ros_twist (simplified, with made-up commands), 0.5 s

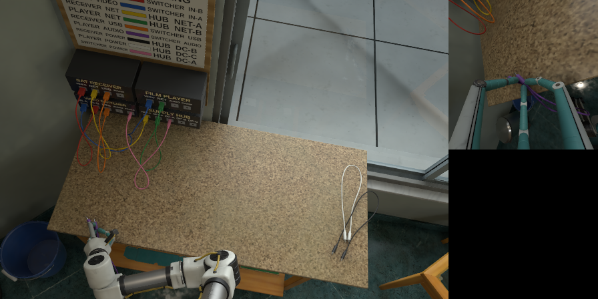R 401 186 16, 56 35 -75, -64 -40 -66, 12, tips 0 -19 199, 9 5 200, -6 5 199. Base. Camera 99 -202 1419, 45 -3 -89, 11 -99 8

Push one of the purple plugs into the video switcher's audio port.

twist: {linear: {x: 0.055, y: -0.004, z: 0.001}, angular: {x: 0.00, y: -0.01, z: -0.48}}
gripper: {position: 0.000}
thumb: {thumb_x: 0.000, thumb_y: 0.000, thumb_z: 0.000}
index: {index_x: 0.000, index_y: 0.000, index_z: 0.000}
middle: {middle_x: 0.000, middle_y: 0.000, middle_z: 0.000}
cmd_vel: {linear: {x: 0.000, y: 0.000}, angular: {z: 0.000}}
